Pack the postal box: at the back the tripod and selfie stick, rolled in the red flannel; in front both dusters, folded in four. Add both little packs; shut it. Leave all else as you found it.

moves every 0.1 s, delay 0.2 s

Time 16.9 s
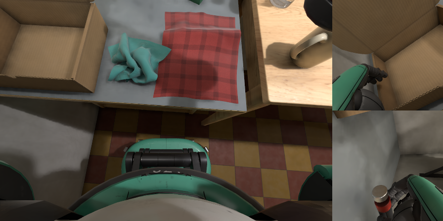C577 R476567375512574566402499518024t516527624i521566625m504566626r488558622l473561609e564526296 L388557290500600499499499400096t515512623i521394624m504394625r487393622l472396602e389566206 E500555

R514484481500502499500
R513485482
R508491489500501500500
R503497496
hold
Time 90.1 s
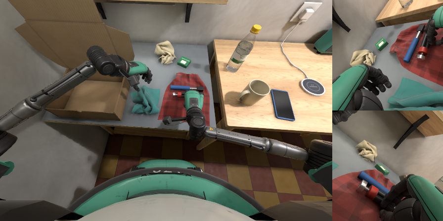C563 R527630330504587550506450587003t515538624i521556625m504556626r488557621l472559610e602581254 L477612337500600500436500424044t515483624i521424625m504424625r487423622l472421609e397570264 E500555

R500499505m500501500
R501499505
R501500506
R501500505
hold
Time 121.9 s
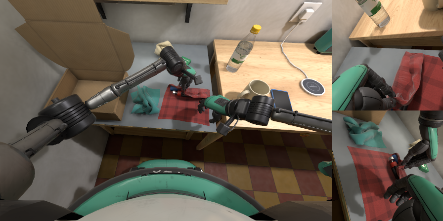C563 R544622305500600500443500582042t515518624i521575625m504575625r487575622l472578609e627546243 L525621341494600494429491430000t516460625i522449626m502453625r487453621l473451609e438577284 E500555

L500498500
hold
hold
L495499498501499499500
L491497496502499498500
L488497495502500498500
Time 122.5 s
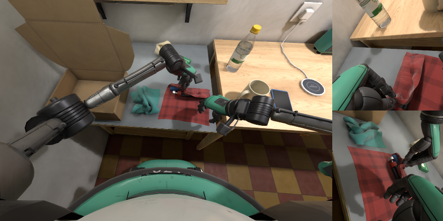C563 R544622305500600500443500582042t515518624i521575625m504575625r487575622l472578609e627546243 L524619341494600494429491430000t516460625i522449626m502453625r487453621l473451609e437577284 E500555

L489498495502500498500
L489500495502500498500
L489499495502500498500
L489500494502500498500
L490500494502500498500
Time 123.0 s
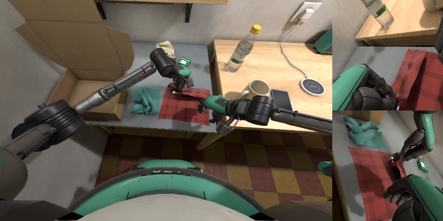C563 R544622305500600500443500582042t515518624i521575625m504575625r487575622l472578609e627546243 L518618339498600498429497429000t516460625i522449626m502453625r487453621l473451609e430579281 E500555

L491500495
L491501495
L491503495
L491503495
L491504494
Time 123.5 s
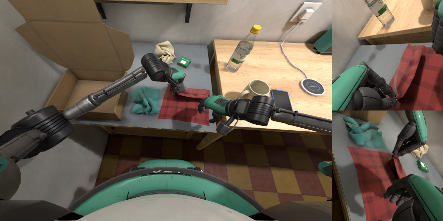C563 R544622305500600500443500582042t515518624i521575625m504575625r487575622l472578609e627546243 L513619336500600500429500429000t516460625i522449626m502454625r487453621l473451609e423580277 E500555

L491506494
L491506494
L492506495
L496504496
hold
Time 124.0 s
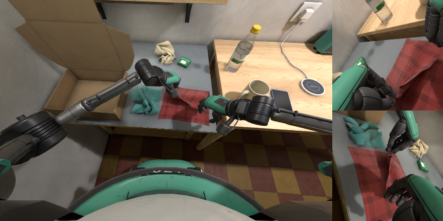C563 R544622305500600500443500582042t515518624i521575625m504575625r487575622l472578609e627546243 L509621333500600500429500429000t516460625i522449626m502454625r487453621l473451609e418580273 E500555

hold
hold
hold
hold
hold
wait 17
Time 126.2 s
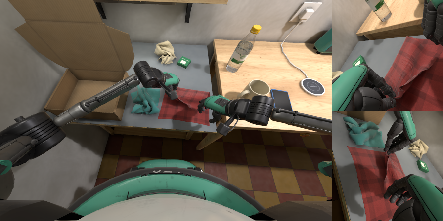C563 R544622305500600500443500582042t515518624i521575625m504575625r487575622l472578609e627546243 L508622332500600500429500429000t516460625i522449626m502454625r487453621l473451609e418581272 E500555

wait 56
L497503498
L495505497
L495506496
L495506495
L495507495
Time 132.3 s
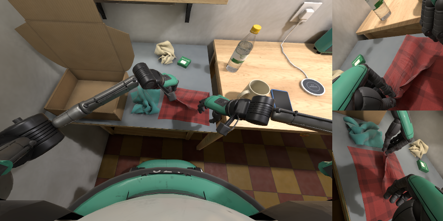C563 R544622305500600500443500582042t515518624i521575625m504575625r487575622l472578609e627546243 L507624332500600500429500429000t516460625i522449626m502454625r487453621l473451609e417581272 E500555

L495506496
L497503498
hold
hold
hold
